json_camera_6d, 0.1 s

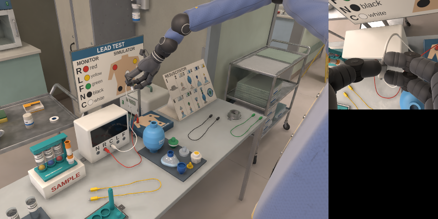R -148 -111 1193, -63 60 49, 61 -1 80, 3, tips 0 -14 159, 15 10 160, -15 12 162. Base. Camera 862, 2 -86 -50
{"arm": {"position": [-0.148, -0.111, 1.193], "rotation": [-0.485, -0.799, 0.355, 0.606, -0.014, 0.796], "gripper": 0.003, "thumb": [0.000, -0.014, 0.159], "index": [0.015, 0.010, 0.160], "middle": [-0.015, 0.012, 0.162]}, "base": [0.000, 0.000, 0.000]}

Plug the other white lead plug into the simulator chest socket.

{"arm": {"position": [-0.136, -0.118, 1.253], "rotation": [-0.439, -0.857, 0.269, 0.608, -0.063, 0.791], "gripper": 0.000, "thumb": [0.000, 0.004, 0.147], "index": [0.015, -0.004, 0.152], "middle": [-0.015, -0.005, 0.152]}, "base": [0.000, 0.000, 0.000]}
